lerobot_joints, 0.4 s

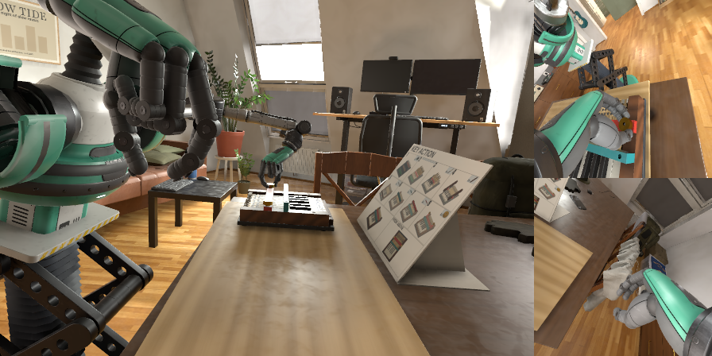R joints 144 97 -92 123 -90 91 -154, 420 -383 303, 1 0 -100, 100 -1 1, 22, tips 15 28 124, 24 65 125, 6 65 125, -10 40 66, -22 39 59. L joints 122 71 -121 62 117 -115 -154, 409 536 90, -1 0 -100, 81 58 -1, 20, tips 15 -29 124, 24 -63 125, 6 -65 126, -10 -43 56, -22 -42 51. Torso joints 161. Base. Camera 545 -659 352, -12 97 -20, 99 14 5
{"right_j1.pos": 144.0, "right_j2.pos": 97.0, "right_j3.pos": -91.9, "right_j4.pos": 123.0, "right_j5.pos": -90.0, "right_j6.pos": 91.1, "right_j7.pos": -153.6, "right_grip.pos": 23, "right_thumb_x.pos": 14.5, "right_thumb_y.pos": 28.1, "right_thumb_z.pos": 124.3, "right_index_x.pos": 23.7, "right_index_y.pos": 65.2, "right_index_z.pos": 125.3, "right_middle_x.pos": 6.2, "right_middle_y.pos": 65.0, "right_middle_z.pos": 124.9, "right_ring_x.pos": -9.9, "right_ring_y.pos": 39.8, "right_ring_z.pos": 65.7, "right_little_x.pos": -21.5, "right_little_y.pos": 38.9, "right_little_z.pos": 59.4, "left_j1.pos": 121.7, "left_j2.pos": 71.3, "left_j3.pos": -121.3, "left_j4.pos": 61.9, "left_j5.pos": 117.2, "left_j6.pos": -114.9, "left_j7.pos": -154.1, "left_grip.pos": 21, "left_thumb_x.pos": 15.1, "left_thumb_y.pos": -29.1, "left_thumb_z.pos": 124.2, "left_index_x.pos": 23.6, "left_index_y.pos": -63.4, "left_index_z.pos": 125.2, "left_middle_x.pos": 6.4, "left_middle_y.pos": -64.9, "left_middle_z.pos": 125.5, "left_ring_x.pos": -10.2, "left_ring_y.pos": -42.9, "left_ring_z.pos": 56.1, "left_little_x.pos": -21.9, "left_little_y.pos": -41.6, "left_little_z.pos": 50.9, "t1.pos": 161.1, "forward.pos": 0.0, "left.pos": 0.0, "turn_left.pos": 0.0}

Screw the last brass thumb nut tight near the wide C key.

{"right_j1.pos": 144.1, "right_j2.pos": 97.0, "right_j3.pos": -91.9, "right_j4.pos": 123.0, "right_j5.pos": -90.0, "right_j6.pos": 91.1, "right_j7.pos": -153.6, "right_grip.pos": 23, "right_thumb_x.pos": 14.2, "right_thumb_y.pos": 27.9, "right_thumb_z.pos": 124.3, "right_index_x.pos": 23.7, "right_index_y.pos": 64.9, "right_index_z.pos": 125.3, "right_middle_x.pos": 6.2, "right_middle_y.pos": 65.0, "right_middle_z.pos": 124.9, "right_ring_x.pos": -9.9, "right_ring_y.pos": 39.8, "right_ring_z.pos": 65.6, "right_little_x.pos": -21.3, "right_little_y.pos": 38.8, "right_little_z.pos": 59.4, "left_j1.pos": 121.5, "left_j2.pos": 73.6, "left_j3.pos": -119.7, "left_j4.pos": 61.8, "left_j5.pos": 120.7, "left_j6.pos": -112.7, "left_j7.pos": -144.3, "left_grip.pos": 26, "left_thumb_x.pos": 15.3, "left_thumb_y.pos": -26.6, "left_thumb_z.pos": 124.5, "left_index_x.pos": 24.3, "left_index_y.pos": -66.3, "left_index_z.pos": 125.5, "left_middle_x.pos": 6.5, "left_middle_y.pos": -66.5, "left_middle_z.pos": 125.7, "left_ring_x.pos": -10.3, "left_ring_y.pos": -43.0, "left_ring_z.pos": 55.7, "left_little_x.pos": -21.4, "left_little_y.pos": -41.1, "left_little_z.pos": 51.2, "t1.pos": 161.1, "forward.pos": 0.0, "left.pos": 0.0, "turn_left.pos": 0.0}
